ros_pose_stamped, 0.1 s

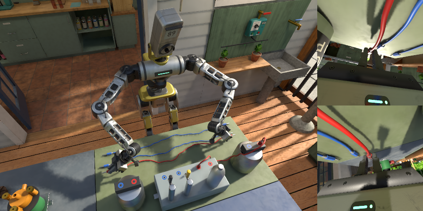R 505 -436 47, 1 -72 -70, 100 -5 6, 14. L 492 335 44, -1 71 -71, -100 -6 -5, 14. Base. Camera 999 -290 1016, -67 19 -72, 28 96 -1
right_pose: {position: {x: 0.5053, y: -0.4363, z: 0.0474}, orientation: {x: 0.675, y: 0.628, z: -0.261, w: 0.287}}
right_gripper: {position: 0.0143}
left_pose: {position: {x: 0.4918, y: 0.3351, z: 0.0445}, orientation: {x: -0.680, y: 0.626, z: 0.262, w: 0.278}}
left_gripper: {position: 0.0143}
base: {forward: 0.0000, left: 0.0000, turn_left: 0.000}

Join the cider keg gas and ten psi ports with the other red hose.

right_pose: {position: {x: 0.5066, y: -0.4224, z: 0.0852}, orientation: {x: 0.743, y: 0.588, z: -0.191, w: 0.255}}
right_gripper: {position: 0.0003}
left_pose: {position: {x: 0.4933, y: 0.3097, z: 0.0743}, orientation: {x: -0.736, y: 0.604, z: 0.195, w: 0.235}}
left_gripper: {position: 0.0000}
base: {forward: 0.0001, left: 0.0000, turn_left: 0.000}
